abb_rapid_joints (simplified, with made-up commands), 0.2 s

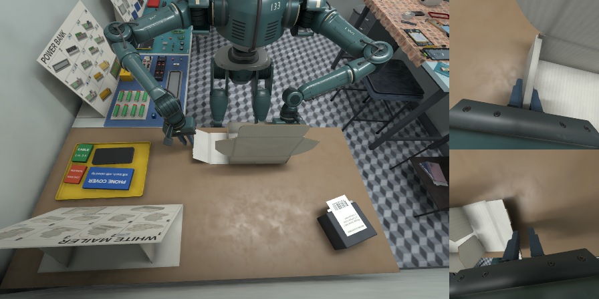R joints 87 56 -101 95 -83 70 -144, 475 -268 49, 0 20 -98, -1 -98 -20, 19. L joints 86 36 -112 111 -134 66 -89, 487 125 22, 49 0 -87, 0 -100 0, 10. Torso joints 361. Base. Camera 919 -165 726, -51 5 -86, 4 100 4
T_ROB_R: MoveAbsJ [86.9,56.4,-100.9,94.5,-83.0,70.0,-143.7], v10, fine, tool0;
T_ROB_R: g_MoveTo 18.8;
T_ROB_L: MoveAbsJ [86.5,35.8,-111.7,111.5,-133.7,66.2,-89.1], v10, fine, tool0;
T_ROB_L: g_MoveTo 9.5;
Set_torso [360.9];
Set_base [0.0,0.0,0.0];

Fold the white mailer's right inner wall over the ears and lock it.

T_ROB_R: MoveAbsJ [84.7,57.0,-98.0,93.6,-76.5,67.2,-147.9], v150, fine, tool0;
T_ROB_R: g_MoveTo 20.2;
T_ROB_L: MoveAbsJ [84.7,35.6,-112.9,111.0,-138.1,65.5,-87.1], v50, fine, tool0;
T_ROB_L: g_MoveTo 8.4;
Set_torso [359.7];
Set_base [0.0,0.1,0.0];
